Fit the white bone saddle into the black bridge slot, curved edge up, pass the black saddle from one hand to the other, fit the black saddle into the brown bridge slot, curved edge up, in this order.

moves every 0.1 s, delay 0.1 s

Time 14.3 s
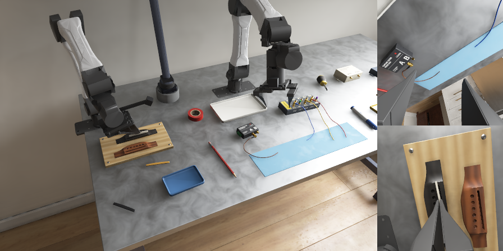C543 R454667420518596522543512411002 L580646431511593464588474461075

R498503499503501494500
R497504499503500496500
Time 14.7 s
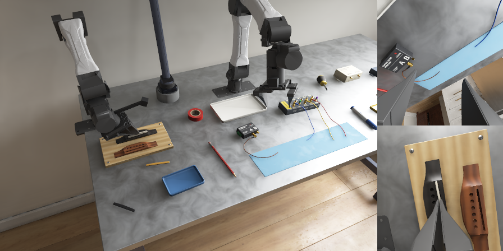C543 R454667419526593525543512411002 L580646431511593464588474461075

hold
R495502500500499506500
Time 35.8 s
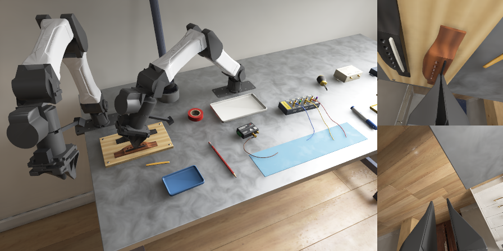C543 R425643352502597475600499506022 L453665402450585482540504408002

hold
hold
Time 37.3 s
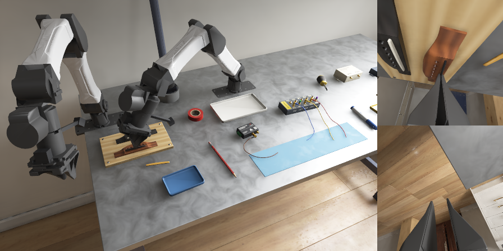C543 R425643352502597475600499506022 L454664402445580478540502408002

hold
hold
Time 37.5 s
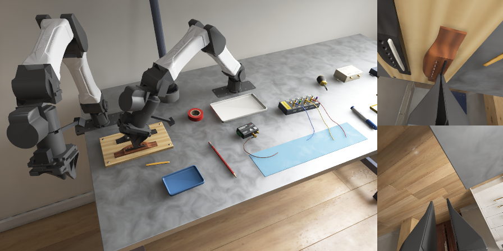C543 R425643352502597475600499506022 L454664402444580478540502408002

hold
L511513506505500493500
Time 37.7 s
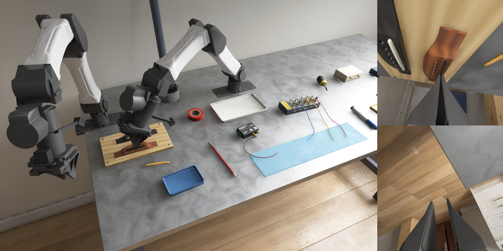C543 R425643352502597475600499506022 L454664402444579477540502408002

L511515506506500491500
L510516506506500490500
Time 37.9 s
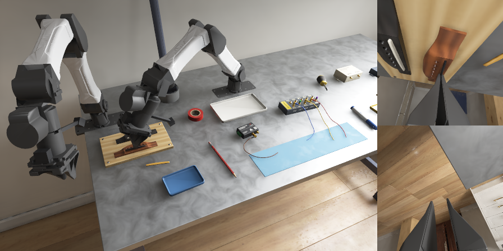C543 R425643352502597475600499506022 L454664402445580478540503408002

L510518506506500489500
L507517504506500489500
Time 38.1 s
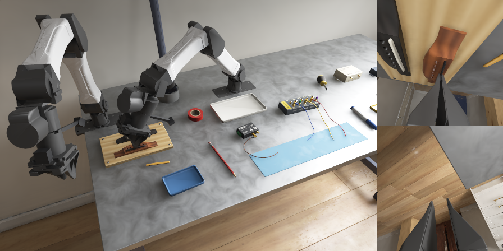C543 R425643352502597475600499506022 L453665402448583480540503408002

L505516503506499490500
L504516503
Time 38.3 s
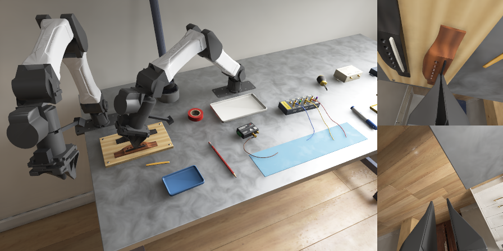C543 R425643352502597475600499506022 L453665402450585482540504408002

L504517503503500494500
hold
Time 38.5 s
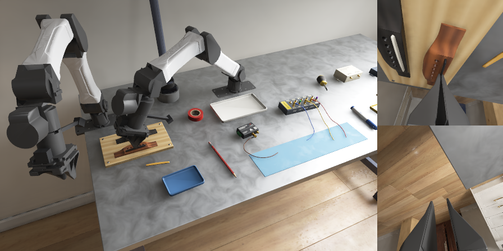C543 R425643352502597475600499506022 L453665402452586483540504409002

hold
L505512503499500501500
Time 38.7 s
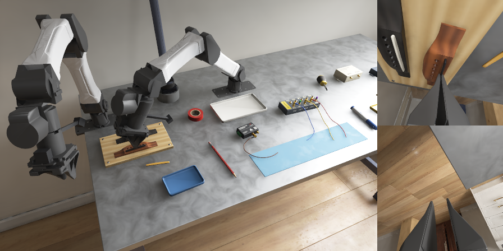C543 R425643352502597475600499506022 L453665402452586483540504409002

L506508504497500506500
L508510507497501505500
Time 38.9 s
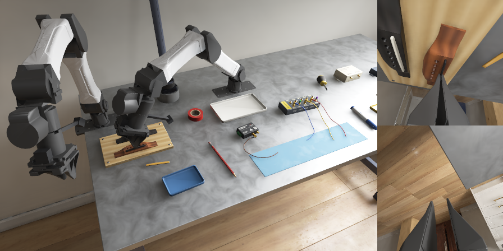C543 R425643352502597475600499506022 L454665402450584481541503409002

L510512508500501502500
L510514508
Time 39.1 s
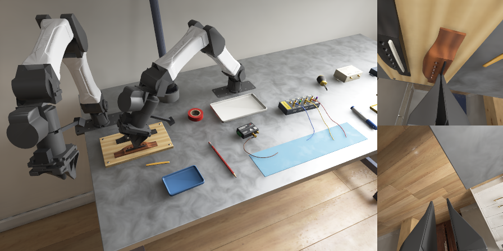C543 R425643352502597475600499506022 L454664402445580478540502408002

hold
hold
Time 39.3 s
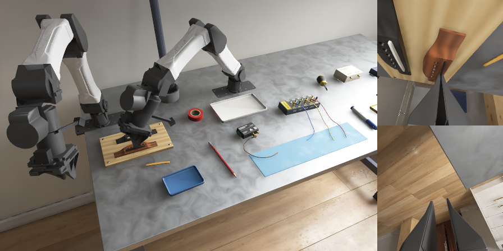C543 R425643352502597475600499506022 L454664402444579477540502408002

L510516508506500493500
L510517507507500491500
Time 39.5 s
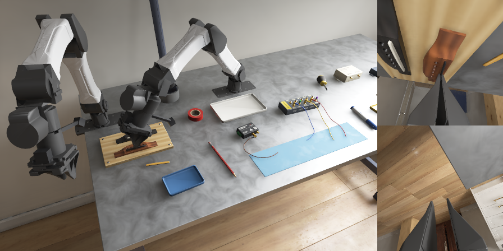C543 R425643352502597475600499506022 L454664402444579477540502408002

L512518506507500490500
L511518505507499489500
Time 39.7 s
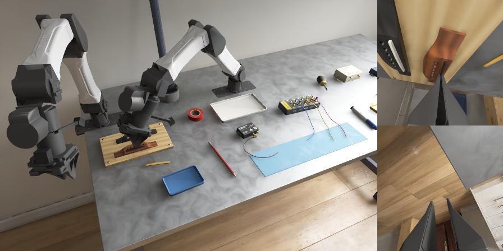C543 R425643352502597475600499506022 L453665402446582479540503408002

L507518504507499489500
L504517503506499490500
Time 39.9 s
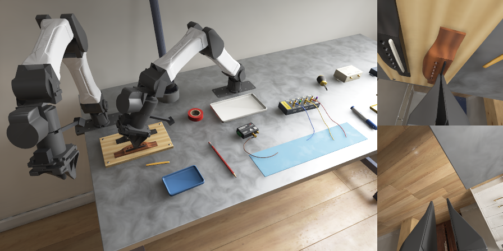C543 R425643352502597475600499506022 L453665402449584481540503408002

hold
L504515503503500494500
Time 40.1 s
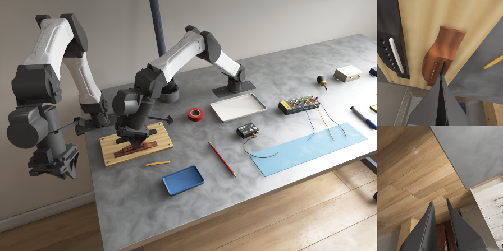C543 R425643352502597475600499506022 L453666402452586482540504409002

hold
hold
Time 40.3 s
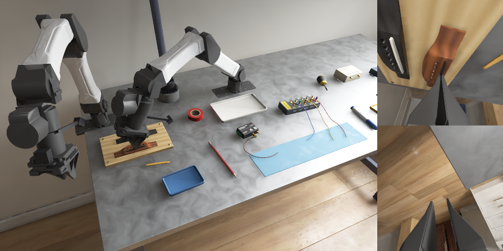C543 R425643352502597475600499506022 L453666402453587483540504409002

L503510503502500498512
L502507503502500499500
